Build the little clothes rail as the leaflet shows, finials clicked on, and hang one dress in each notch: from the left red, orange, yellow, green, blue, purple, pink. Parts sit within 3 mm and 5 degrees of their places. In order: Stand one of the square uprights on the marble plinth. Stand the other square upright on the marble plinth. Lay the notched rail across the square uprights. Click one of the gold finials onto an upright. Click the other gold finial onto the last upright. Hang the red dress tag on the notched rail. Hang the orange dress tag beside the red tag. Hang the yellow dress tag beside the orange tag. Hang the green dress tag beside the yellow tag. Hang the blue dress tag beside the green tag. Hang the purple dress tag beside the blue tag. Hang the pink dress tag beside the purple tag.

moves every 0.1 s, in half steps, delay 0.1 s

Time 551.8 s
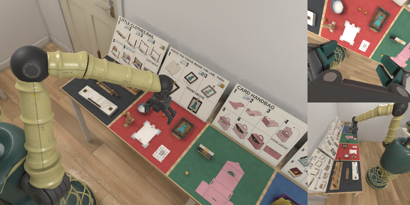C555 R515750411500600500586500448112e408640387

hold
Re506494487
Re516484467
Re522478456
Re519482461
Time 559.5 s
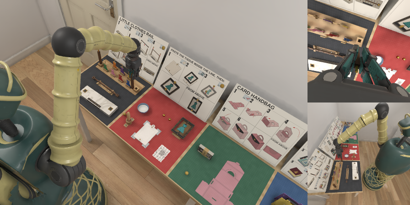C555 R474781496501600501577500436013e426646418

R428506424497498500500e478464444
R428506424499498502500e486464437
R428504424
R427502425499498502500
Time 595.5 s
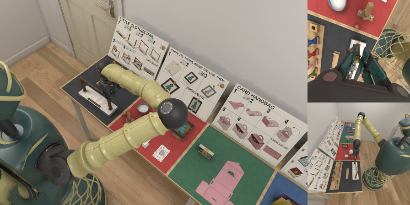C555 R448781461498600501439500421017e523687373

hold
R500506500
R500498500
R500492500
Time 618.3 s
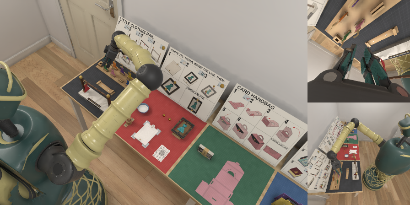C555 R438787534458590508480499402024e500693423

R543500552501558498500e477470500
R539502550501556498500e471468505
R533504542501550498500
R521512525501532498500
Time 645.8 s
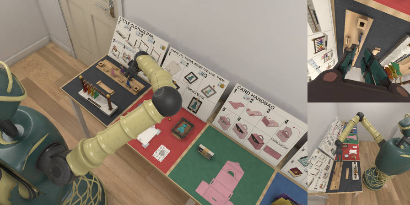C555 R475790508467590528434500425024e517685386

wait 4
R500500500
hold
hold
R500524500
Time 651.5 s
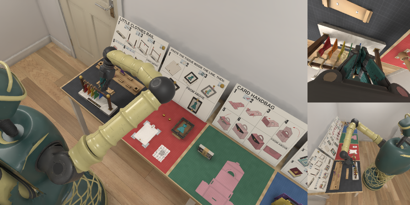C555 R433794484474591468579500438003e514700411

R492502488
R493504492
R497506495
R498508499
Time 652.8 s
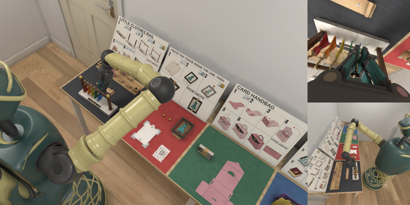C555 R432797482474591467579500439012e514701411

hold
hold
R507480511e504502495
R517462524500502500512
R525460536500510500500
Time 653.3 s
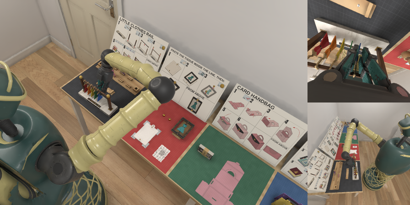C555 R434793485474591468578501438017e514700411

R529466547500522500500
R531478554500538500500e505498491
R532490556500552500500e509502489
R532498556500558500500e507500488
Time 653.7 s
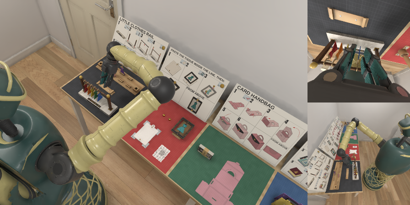C555 R440788494467591474563500423024e515699409

R530498558500558500500
R531500561500558500500
R531500561503558500500e499490492
R532500559503558500500e499490492
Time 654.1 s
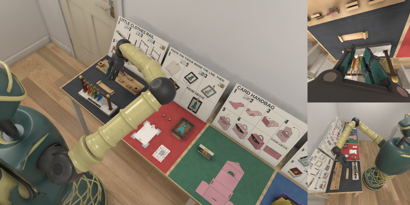C555 R448788509458591492519500402024e515698408

R533498558500560500500e494484495
R533498560500560500500e490480500
R532500562501558498500e485478503
R532500559501558498500e479474506
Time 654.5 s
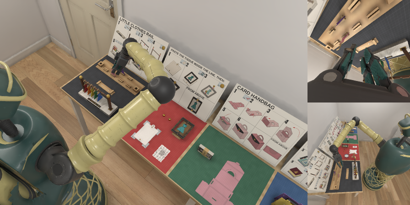C555 R455787520458590508480499402024e512694408

R530500558501558498500e472468509
R530500555503558500500e470466512
R526504547501552498500e467468515
R517510529501530498500
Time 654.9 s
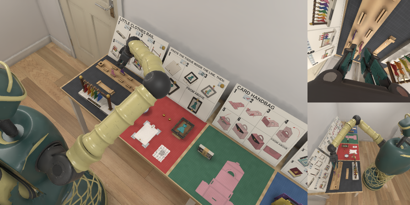C555 R462788533465590524441499419024e506688411

R507516513501510498500
R502514504
hold
hold
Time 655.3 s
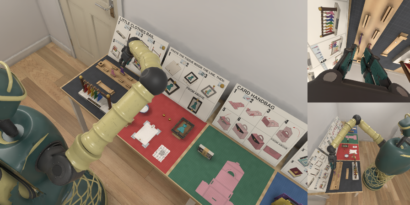C555 R464790536468591527434499425024e505688412

hold
hold
hold
hold
R500524500
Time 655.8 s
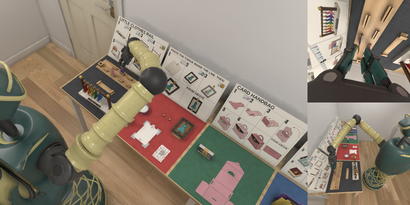C555 R463790536468591528434500425024e505688412

R500550500
R499568502e508532519
R502568501
R501556498502500501500
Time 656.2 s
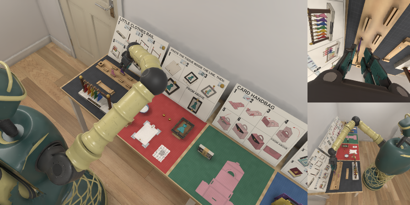C555 R463803536468591527434499425024e506694417

R500534500
R498516499
hold
hold
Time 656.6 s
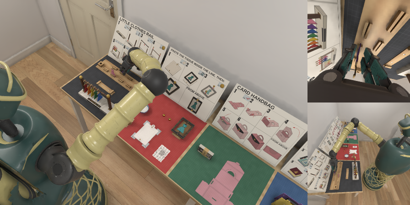C555 R464808536467590528434500425024e507696418

R499500502500500500476
R499500502
hold
hold
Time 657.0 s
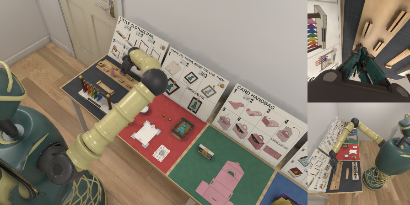C555 R463808536467590528434500425003e507696418

hold
hold
R495478503
R492454507500498500500e495484493
R495430506498484499500e503490487
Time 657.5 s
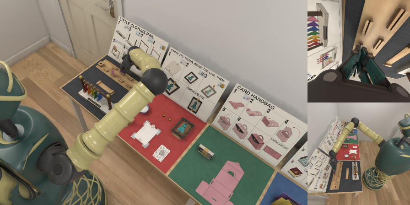C555 R462801537467590527436500423003e506694417

R502416504498470499500e513500484
R506406499500462500500e515504484
R506406492500456500500e514506486
R497426475499452502500
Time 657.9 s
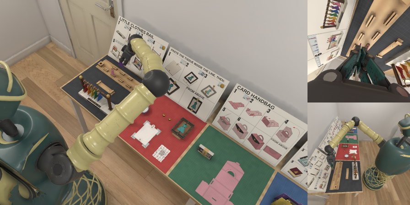C555 R464784536462591518457500410003e509694413

R488454457499448502500
R479480437499444502500
R473496422500440500500e522516482
R473506416498440499500e524518480
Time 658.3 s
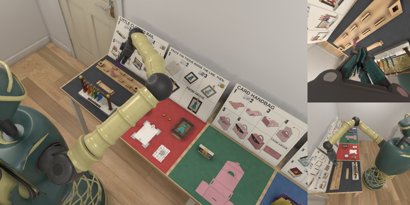C555 R460777524458591502497501400003e513696409

R473514416497440500500e518516487
R470522419497440500500e515518491
R470532419497440500500e514520496
R467544420497438500500e512522502
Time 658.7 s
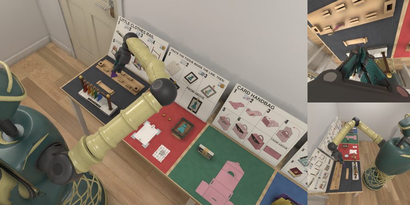C555 R453782506461591484541501409003e516699406

R468552422497440500500e508522506
R468552425497442500500e505522509
R470544432499448502500
R471530443500468500500
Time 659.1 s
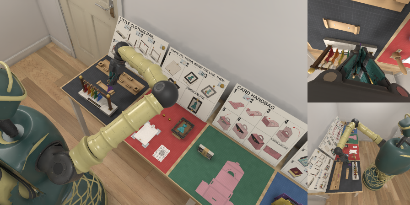C555 R446792490471591469575501434003e518703407

R473514457500488500500
R477504468e503498493
R484502479e504502495
R493502489e501502498
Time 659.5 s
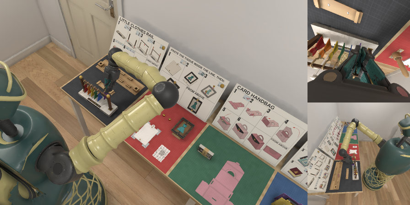C555 R441794482473591467578501438003e518703406

R497500497e500502500
hold
hold
hold
hold
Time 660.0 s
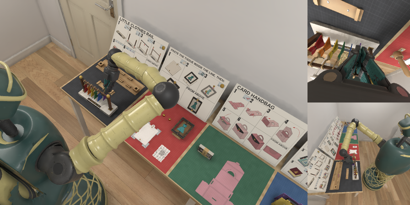C555 R441794482473591467578501438003e518703406

hold
R493500492
R488502483498498499500
R487502482
R487500484500500500500
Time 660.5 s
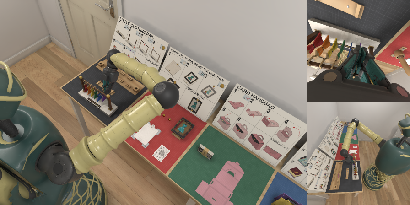C555 R439795479474591467579500439003e518702405

R490502490
R493504492
R495506496
R498508499
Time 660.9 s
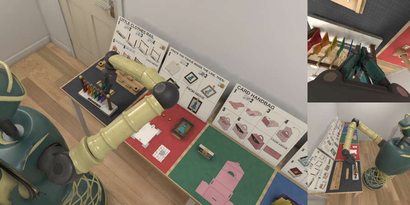C555 R438795478474591467579500438003e518701405

R498508499e503510503
R500508500
hold
hold
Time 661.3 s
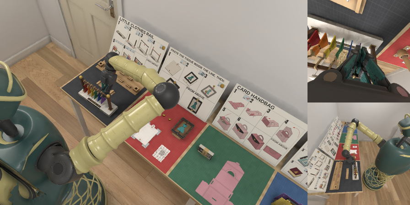C555 R438797478473591467579500438003e519703405

hold
R498500499500500500510
R498500499500500500506
hold
hold
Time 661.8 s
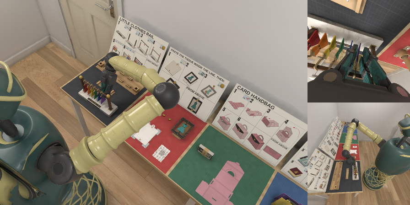C555 R437797477473591467579500438016e519703405

hold
hold
hold
hold
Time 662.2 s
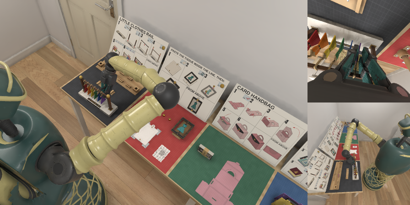C555 R437797477473591467579500438012e519703405

R508482512
R517464524500502500512
R520458536500508500500e496490499
R518464545500520500500e496494502
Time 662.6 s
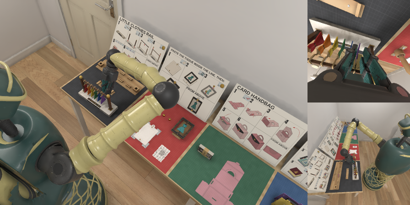C555 R441791482473591468577501436024e518701405

R511478553500536500500e496492502
R507490555500550500500e496492499
R506496556501556498500e497492497
R506498559501558498500e496492499
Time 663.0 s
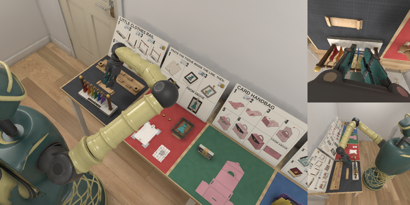C555 R443788496463591480547500411024e517699405

R506500559500560500500e494490501
R505500561502560501500e492486501
R506498559503558500500e489480501
R506498559501558498500e485476503
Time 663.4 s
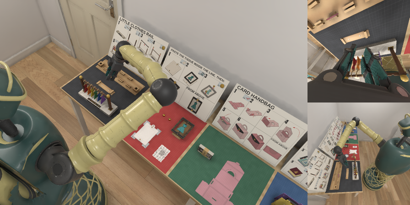C555 R445788507458590496509500400024e515696406

R506500559500558500500
R506500559502558501500
R508498560503560500500e467462509
R506498559501560498500e460458514
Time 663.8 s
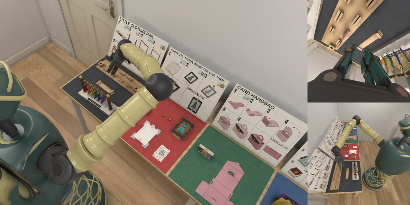C555 R446787521459590514466499406024e509690408

R506502556501558498500e454454519
R505506548501552498500e450454521
R503510531501534498500
R502516514
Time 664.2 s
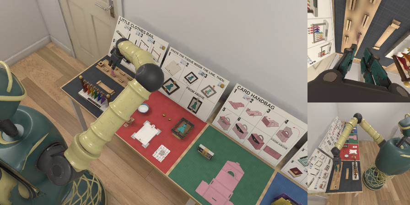C555 R447789531467591527435499424024e500682413

hold
R500504500
hold
hold
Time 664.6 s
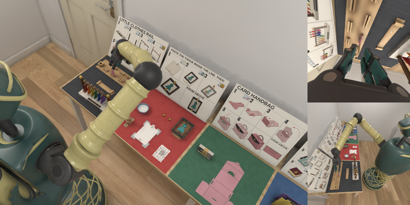C555 R448790531468591528434499425024e499682414

hold
hold
hold
R500524500
R500550500
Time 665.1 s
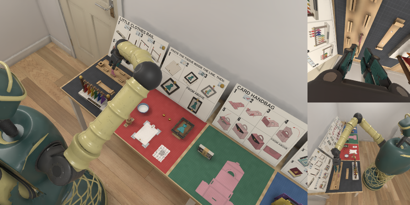C555 R448792531468591528434500425024e499682415

R500568500502500501500e509532520
R500570500e511536522
R501554498e506528518
R500536500
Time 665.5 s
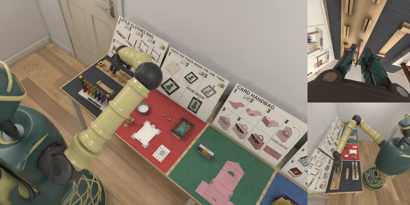C555 R448806531467590528434499425024e501689419

R498516499
hold
hold
R500500500500500500476
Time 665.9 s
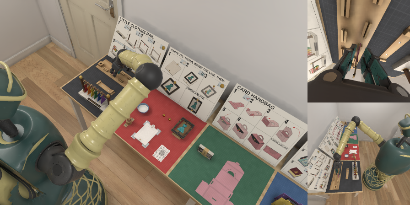C555 R448808531467590528434500425024e501690420

hold
hold
hold
hold
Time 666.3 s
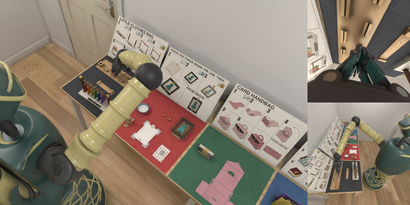C555 R448808531467590528434500425003e501690420

hold
R495478503
R489454507500496500500
R483438502498474499500e516504487
R482432491498452499500e534528484
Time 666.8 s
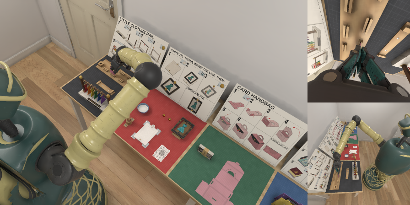C555 R445798532465591523445500417003e501689418

R492446475500442500500e541536481
R497464459499440502500e541540481
R502484443499440502500e540538479
R508500429499438502500e539538477
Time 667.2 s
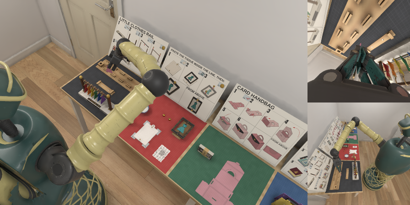C555 R445791523459591509480501402003e510696414

R512506425499438502500e536534478
R512506425497438500500e529528480
R512506425498438499500e525524482
R512506425498440499500e522522482
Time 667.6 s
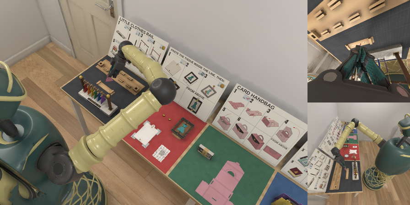C555 R447792507459591490526501404003e517702408

R513508423497440500500
R513508423497438500500
R509506425498438499500
R505504427498442499500e510506488
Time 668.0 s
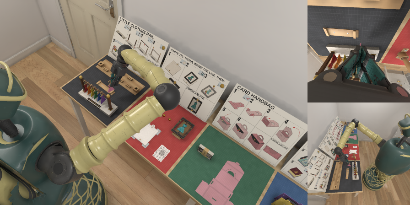C555 R450794490468591473566501425003e520704404

R496504438498462499500e510504485
R487504449498482499500e508498483
R483502463
R485500477
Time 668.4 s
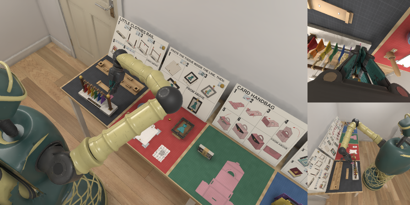C555 R448794479474591468579500438003e522704400

R492500491
R497500497499500502500
hold
hold
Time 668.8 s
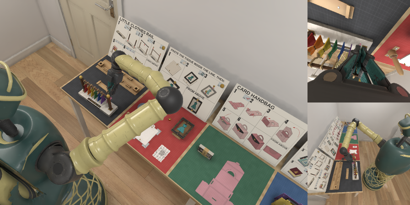C555 R447794478474591467579500438003e522703400

hold
R500500500
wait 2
R493500492
R487500484
R485500483
R487500484
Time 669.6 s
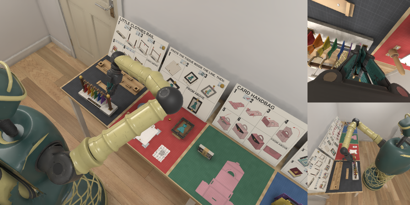C555 R445794476474591467579500438003e522703399

R490502490
R493504492
R495508496e504510501
R497508497
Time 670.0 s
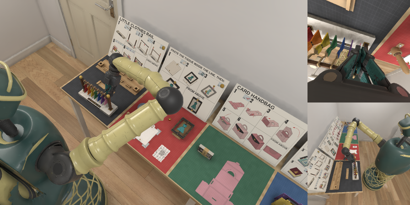C555 R443795473474591467579500438003e522703399

R498508499
R500506500
R500504500
hold
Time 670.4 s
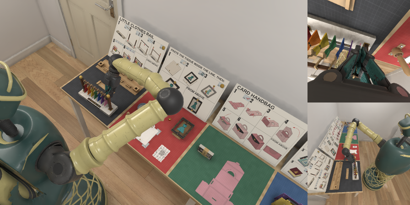C555 R443797473474591467579500438003e523704399

hold
hold
R499500502500500500510
R499500502500500500506
hold
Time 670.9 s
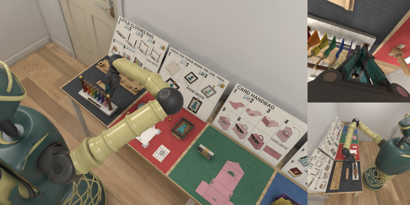C555 R443797473474591467579500438007e522704399

hold
hold
hold
R508482509
R516462521500500500528
